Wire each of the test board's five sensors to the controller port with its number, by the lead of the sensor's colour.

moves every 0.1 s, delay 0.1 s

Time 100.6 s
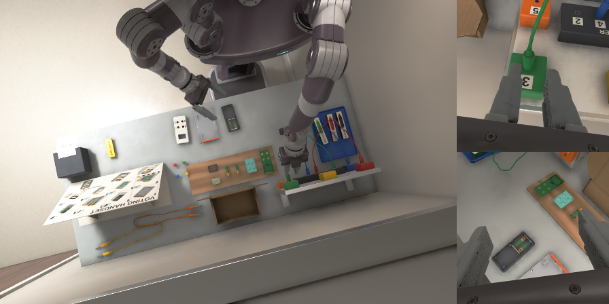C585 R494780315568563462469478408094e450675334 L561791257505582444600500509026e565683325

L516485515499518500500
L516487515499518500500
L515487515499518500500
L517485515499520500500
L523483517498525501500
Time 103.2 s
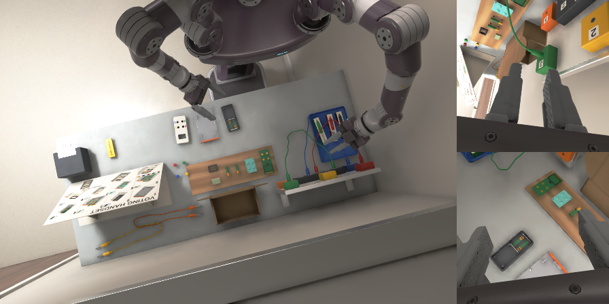C585 R491780314567563461467478408094e446675332 L587771274447577464557500418026e597672332

L495499498 B517468480
B520462476
B523456472
B525451469
B527446466
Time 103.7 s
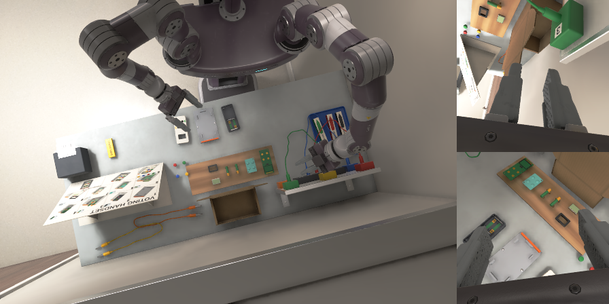C585 R465780301563563455459478412094e423675324 L556771253444577469549500413026e573672310

B529442463
B530439461
B531438460
B532436460
L500499502 B532436459
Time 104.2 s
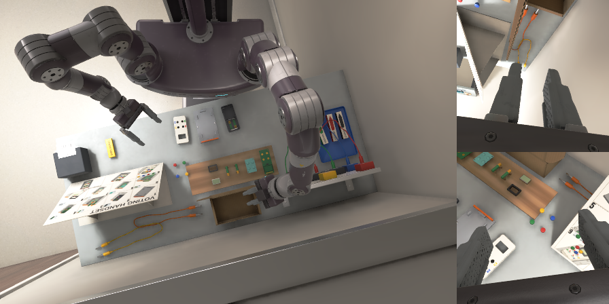C585 R423780288556563446446478418094e386675317 L507771227440577477536500407026e532672281

B532437460
B531438461
B530440462
B528444464
B526449467
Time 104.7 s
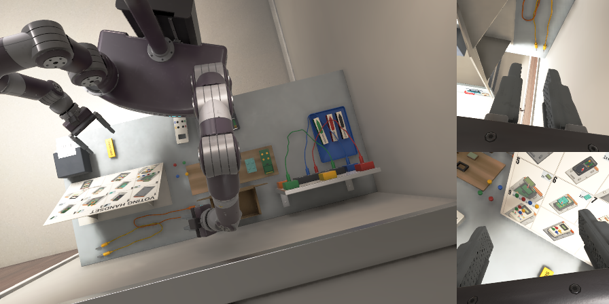C585 R380780281548563439435478427094e348675316 L455771209438577486522500402026e488672259

B524453470
B521459474
B518465478
B515472482
B512479486
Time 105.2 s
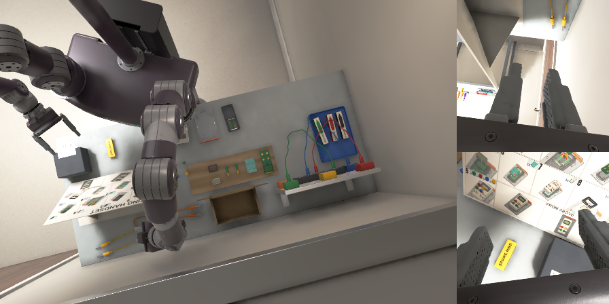C585 R352780280542563435429478433094e323674317 L420771201437577492513500401026e458672248

B507486491
B503493496
hold
hold
hold
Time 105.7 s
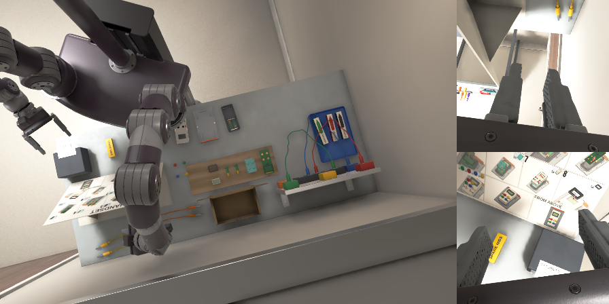C585 R348780280540563434428478435094e319674318 L414771200436577493511500401026e452672246

hold
hold
hold
hold
hold
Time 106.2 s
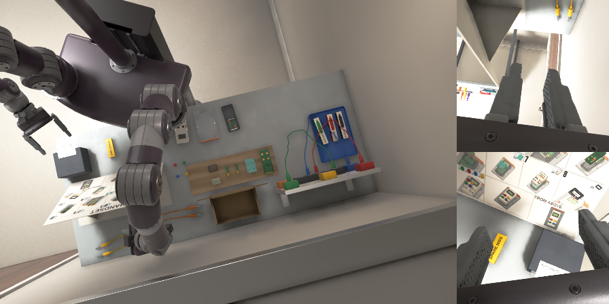C585 R348780280541563434428478435094e319675318 L414771200436577493511500401026e452672246

hold
L501522503500502500500
L501545505500503500500
L501555506500504500500
L502554506500504500497
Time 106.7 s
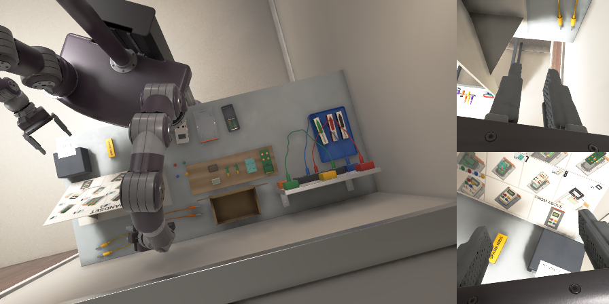C585 R348780280540563434428478435094e319675318 L414786202436577496507501400026e452682239

L502553506499504500500
L502552507499504500500
L502549507499504500500
L502546506499504500500
L502545506500505499500
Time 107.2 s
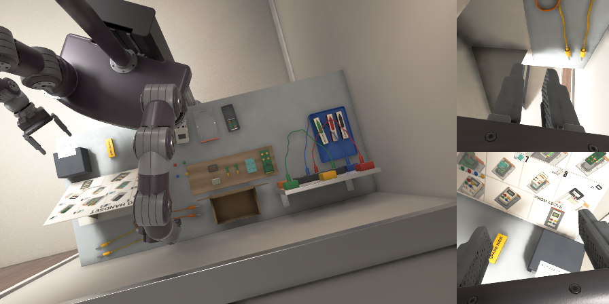C585 R348780280540563434428478435094e319675318 L415813204435576501499500400023e453705230

L502545506500505499500
L502545505499505500500
L502541505499504500500
L502525504
L501508502
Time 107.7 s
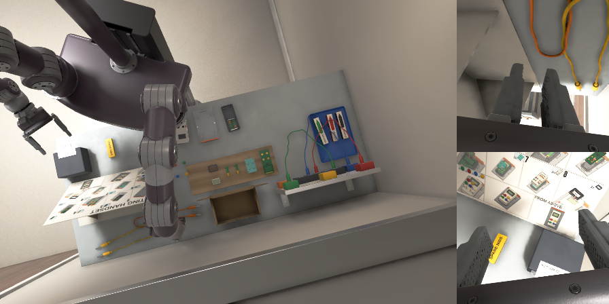C585 R348780280540563434428478435094e319675318 L415834206436576506491500400023e453725227

hold
hold
hold
L486509501500505500497
L472519502500509500500
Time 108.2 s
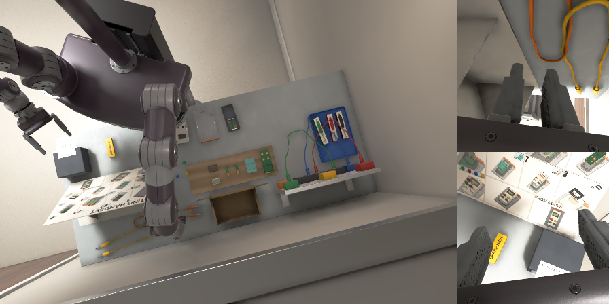C585 R348780280540563434428478435094e319675318 L413836206436577508488500401020e451727227

L471525503500509500500
L477525503500506500500
L488516502499503500500
L497505501499501500500
hold
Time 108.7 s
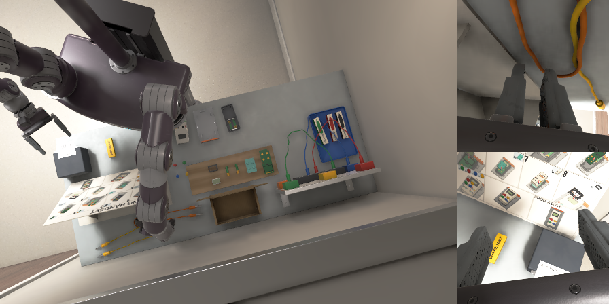C585 R348780280541563434428478435094e319675318 L403846207437577514478500402020e444739228

hold
hold
L500501500
L500504501
L500505501
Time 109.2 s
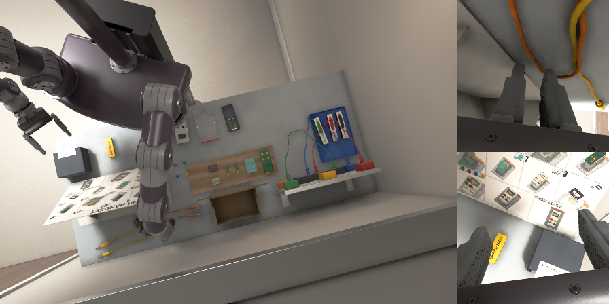C585 R348780280541563434428478435094e319675318 L403846207437577514478500402020e444740228

L500504501
L501504501
L501504501
L501499501500500500480
hold
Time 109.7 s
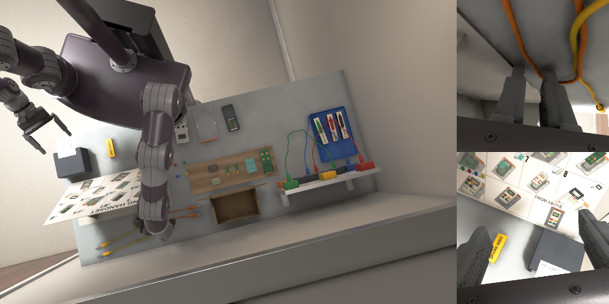C585 R348780280541563434428478435094e319675318 L403848207437576514478500402018e444741228

hold
hold
hold
L500499501
L500496500
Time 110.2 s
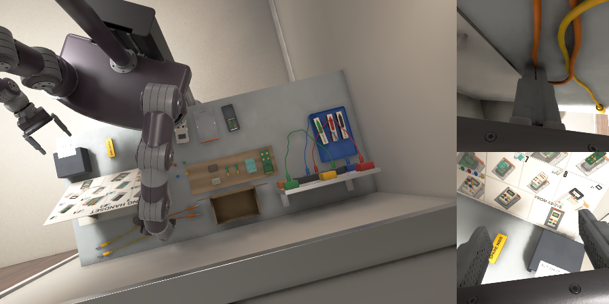C585 R348780280540563434428478435094e319675318 L403848207437577514478500402000e444741228

L500491499
L501484499499499499500
L501479498499497499500
L500475497500496500500
L500474496501496501500
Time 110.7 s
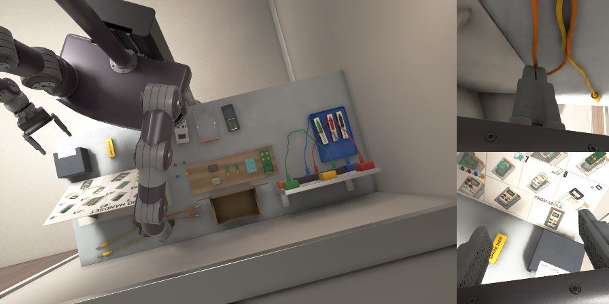C585 R348780280541563434428478435094e319675318 L403841206438577511481499402000e444734228

L501479497500496500500
L501489499500498500500
L500496500
hold
hold
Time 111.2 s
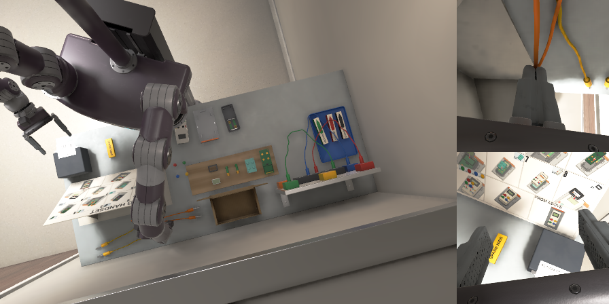C585 R348780280541563434428478435094e319675318 L403834205437577509485500401000e444726227

hold
L501496501500499500500
L501480497500495500500
L501463493500492501500
L501455491500490501500
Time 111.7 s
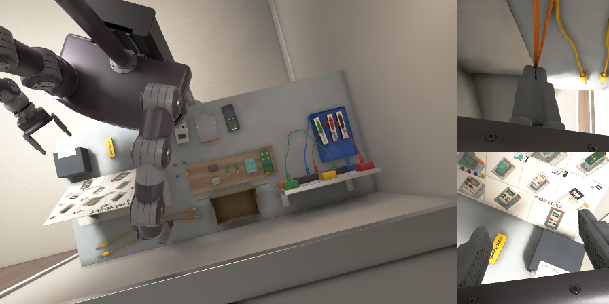C585 R348780280541563434428478435094e319675318 L404828203437577506490500400000e444723227

L502455491500490501500
L502456492500490502500
L502457492500490502500
L502458492500491503500
L501459492500491504500
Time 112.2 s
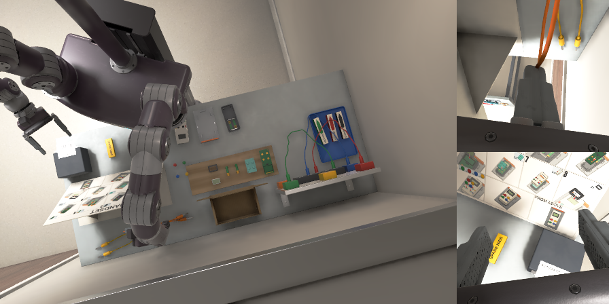C585 R348780280541563434428478435094e319675318 L404803198434575492511499401000e446697232

L501460493500491504500
L502460493500491503500
L502460494499492504500
L501460495499492505500
L501459497499492505500
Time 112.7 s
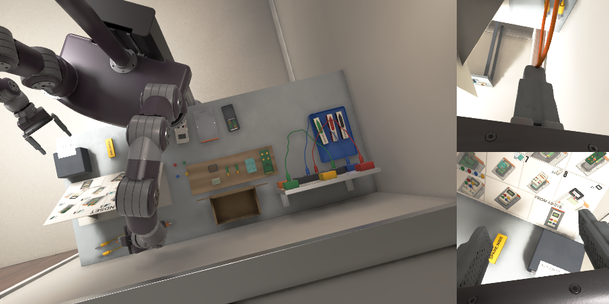C585 R348780280541563434428478435094e319675318 L405782194431570480527500404000e448681240

L501459498498492506500
L501459500498492506500
L501459500498491506500
L501459500498491506500
L500458501497492507500
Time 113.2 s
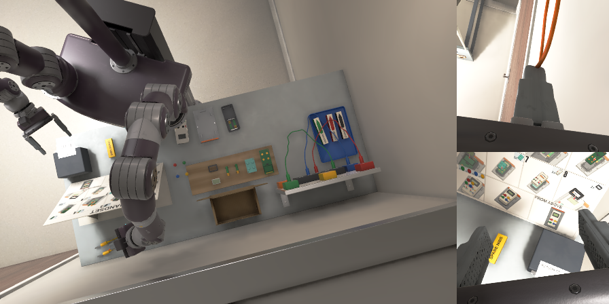C585 R348780280541563434428478435094e319675318 L405760193429562466543500410000e450667252

L498456500496491508500
L496454500495490509500
L491453499493490510500
L487452499492489511500
L484453498491489512500
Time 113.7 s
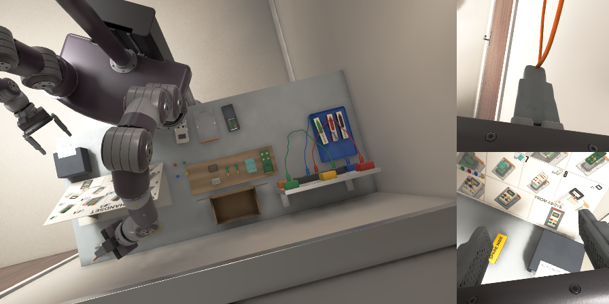C585 R348780280541563434428478435094e319675318 L402736193428545447559500419000e448657267

L483455498490489513500
L483456498489489512500
L484456498488489512500
L484456498488489511500
L484457498488489511500
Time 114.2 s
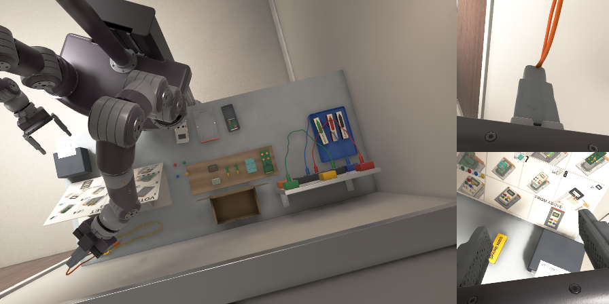C585 R348780280540563434428478435094e319675318 L393715191433520428573500432000e445653277

L484456498488489511500
L485456499487489510500
L486457500487488509500
L486457500486488509500
L486457500486489508500
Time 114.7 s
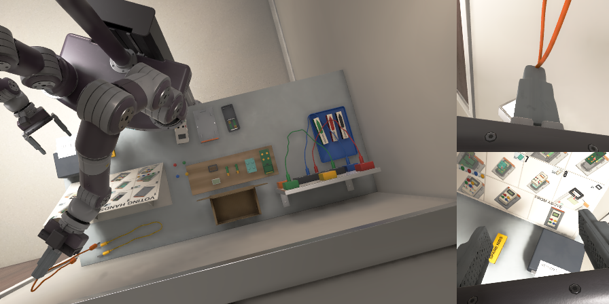C585 R348780280540563434428478435094e319675318 L383690190451488414587500450000e440651284

L487460500487490507500
L493474500492493505500
hold
L502498501
L502499501
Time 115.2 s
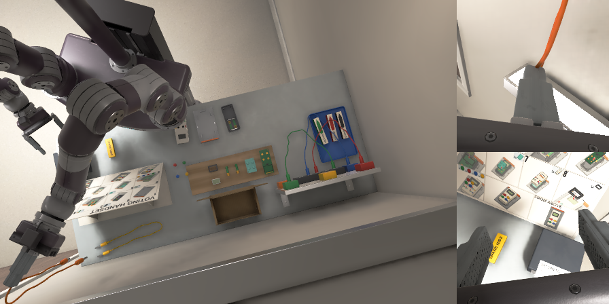C585 R348780280541563434428478435094e319675318 L379679190461475412591500459000e436652285

L502499501499500500500
hold
hold
hold
hold
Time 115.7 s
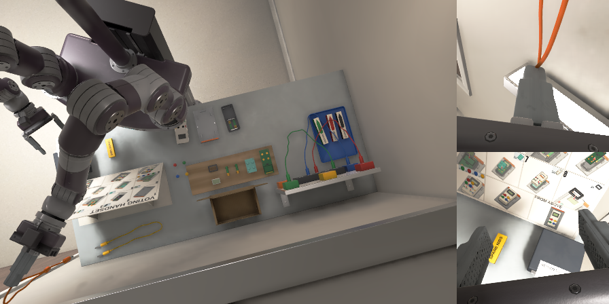C585 R348780280541563434428478435094e319675318 L379679190461474412591500459000e436652284

hold
hold
hold
hold
hold
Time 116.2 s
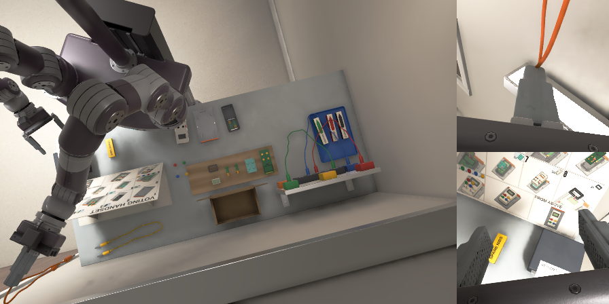C585 R348780280541563434428478435094e319675318 L379679190461474412591500459000e436652284

hold
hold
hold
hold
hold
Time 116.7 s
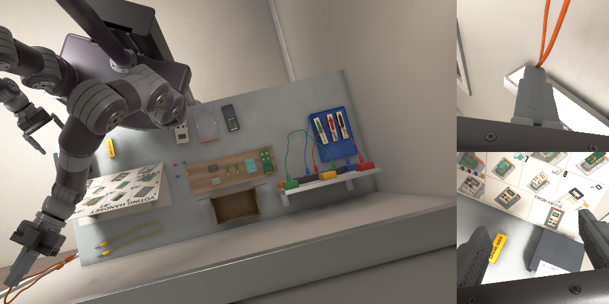C585 R348780280541563434428478435094e319675318 L379679190461474412591500459000e436652284

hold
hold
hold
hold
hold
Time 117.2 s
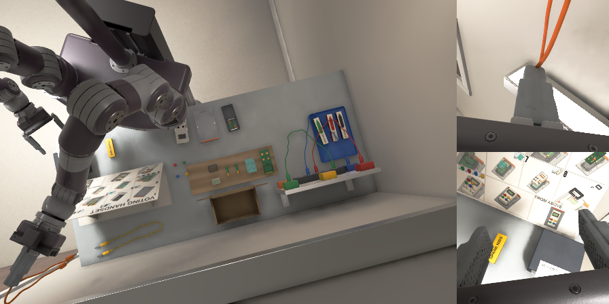C585 R348780280541563434428478435094e319675318 L379679190461474412591500459000e436652284

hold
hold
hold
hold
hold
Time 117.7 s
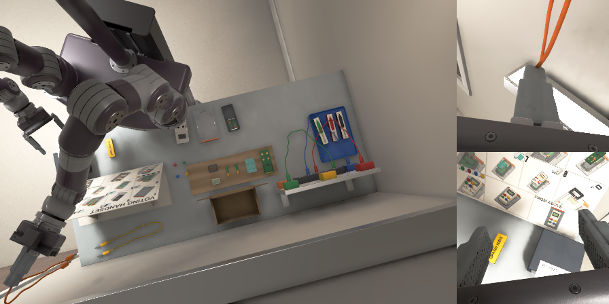C585 R348780280541563434428478435094e319675318 L379679190461474412591500459000e436652284

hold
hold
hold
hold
B499501501
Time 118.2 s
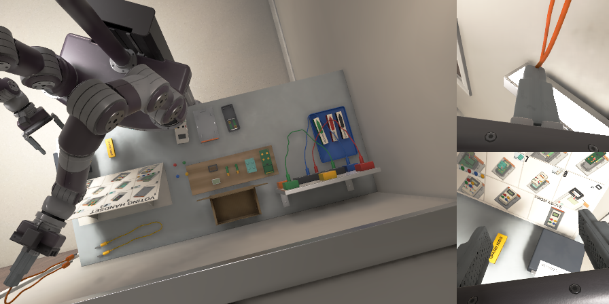C585 R348780280541563434428478435094e319675318 L379679190461474412591500459000e436652284

B495504503
L502499501 B489508507
B482512510
B476516514
B470520517
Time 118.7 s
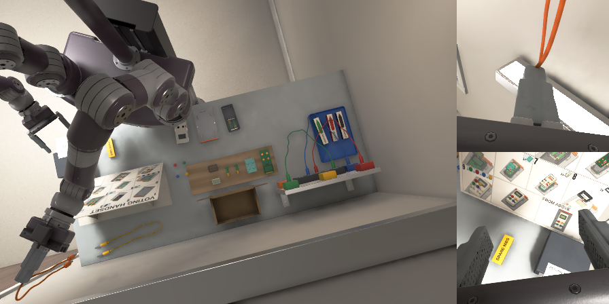C585 R356780284543563435430478432094e326674321 L390679194463474411593500462000e444652291

B465524520
B461527523
B456530526
B452532528
B448535530
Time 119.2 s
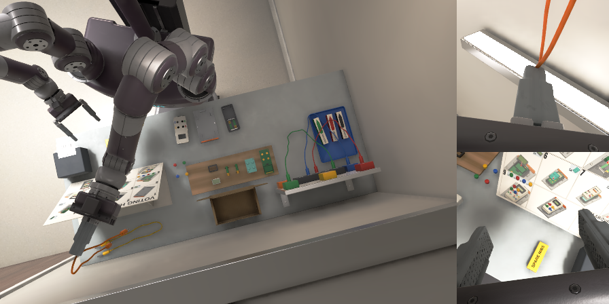C585 R377780295547563439435478427094e342675328 L418679208470474408595500469000e462652306

B445537532
B443538534
B441539535
B439540535
B439541536
